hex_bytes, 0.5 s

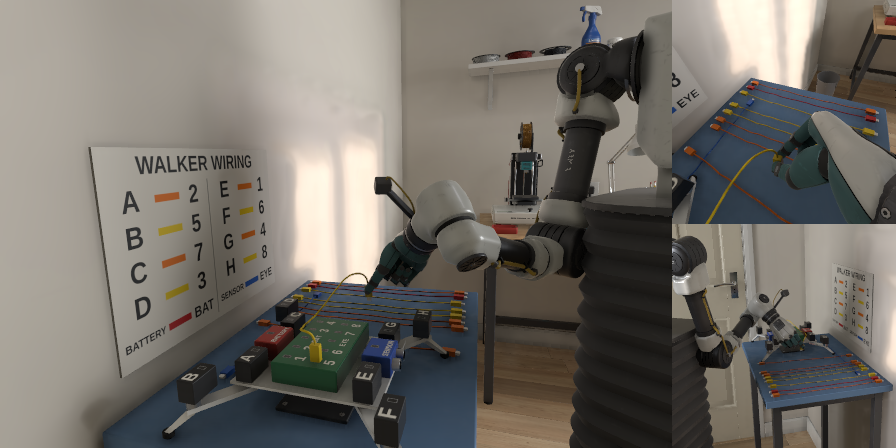R 58 238 714, -60 80 6, 23 10 97, 0, tips 16 37 125, 16 56 127, 7 44 64, -10 42 57, -22 42 52. Base. Camera 324, -1 16 99, 100 4 0

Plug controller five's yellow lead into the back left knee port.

68787A9E482A8538C1FFF80080080080B7EF7FA800800800800800800800800800800800800
